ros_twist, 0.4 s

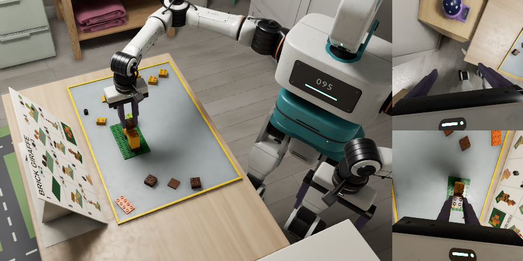R 438 -499 117, 0 0 -100, 88 -48 0, 31. L 475 180 285, 0 0 -100, 0 -100 0, 128. Base. Camera 1082 162 1193, -54 -33 -77, -58 81 6

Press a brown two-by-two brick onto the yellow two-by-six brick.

right_twist: {linear: {x: -0.001, y: 0.003, z: -0.029}, angular: {x: 0.00, y: 0.00, z: 0.00}}
right_gripper: {position: 0.020}
left_twist: {linear: {x: 0.000, y: 0.000, z: 0.000}, angular: {x: 0.00, y: 0.00, z: 0.00}}
left_gripper: {position: 0.128}
cmd_vel: {linear: {x: 0.000, y: 0.000}, angular: {z: 0.000}}
